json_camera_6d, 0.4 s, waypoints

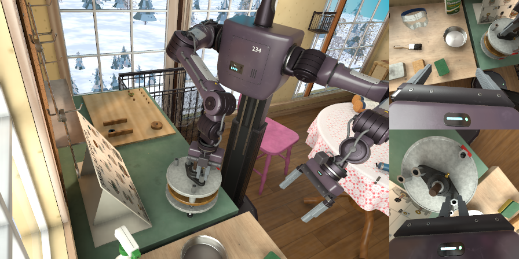R 27 159 940, -11 82 57, 96 24 -16, 16. L 286 202 774, -63 70 32, -24 -58 78, 110. Base. Camera 836, 11 -81 -57
{"right": {"position": [0.027, 0.159, 0.940], "rotation": [0.270, -0.525, 0.807, 0.956, 0.242, -0.162], "gripper": 0.016}, "left": {"position": [0.286, 0.202, 0.774], "rotation": [-0.735, -0.414, -0.537, -0.244, -0.576, 0.780], "gripper": 0.110}, "base": [0.000, 0.000, 0.000]}

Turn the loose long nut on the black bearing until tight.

{"right": {"position": [0.026, 0.159, 0.941], "rotation": [0.266, -0.527, 0.807, 0.957, 0.241, -0.158], "gripper": 0.026}, "left": {"position": [0.285, 0.202, 0.774], "rotation": [-0.736, -0.413, -0.536, -0.244, -0.577, 0.780], "gripper": 0.110}, "base": [0.000, 0.000, -0.001]}
